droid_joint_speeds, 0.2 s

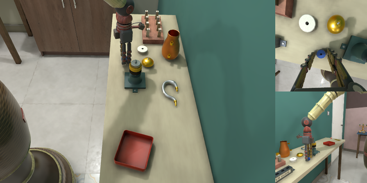R joints -12 43 29 65 0 43 -161, 710 149 29, -1 0 -100, -12 -99 0, 49. Torso joints 261. Camera 374 -631 799, 30 55 -78, 90 -43 4

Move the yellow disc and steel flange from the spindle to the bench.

[-0.04, -0.48, 0.12, 0.35, -0.29, -0.28, 0.42, 0.47, 0.000]
